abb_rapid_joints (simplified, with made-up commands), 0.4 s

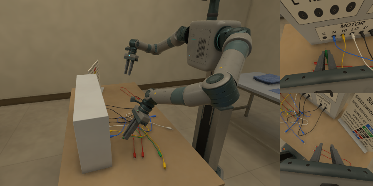R joints 9 67 -6 126 70 -86 7, 492 -419 245, 30 17 -94, 49 -87 0, 34. L joints 68 41 -103 106 28 -62 87, 665 210 90, 57 0 -82, 0 -100 0, 11. Torso joints 906. Base. Camera 825 902 646, -30 -87 -40, -95 32 1
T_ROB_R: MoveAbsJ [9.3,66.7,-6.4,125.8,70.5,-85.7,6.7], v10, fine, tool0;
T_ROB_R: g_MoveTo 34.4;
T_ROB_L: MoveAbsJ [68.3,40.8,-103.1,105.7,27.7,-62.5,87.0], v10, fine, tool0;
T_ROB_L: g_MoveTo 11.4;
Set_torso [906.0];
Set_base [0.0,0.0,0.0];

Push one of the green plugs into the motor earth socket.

T_ROB_R: MoveAbsJ [9.1,66.8,-6.2,125.9,70.6,-85.7,6.8], v10, fine, tool0;
T_ROB_L: MoveAbsJ [68.9,37.4,-102.8,95.5,31.2,-56.1,82.8], v150, fine, tool0;
T_ROB_L: g_MoveTo 0.4;
Set_base [0.0,0.2,0.0];
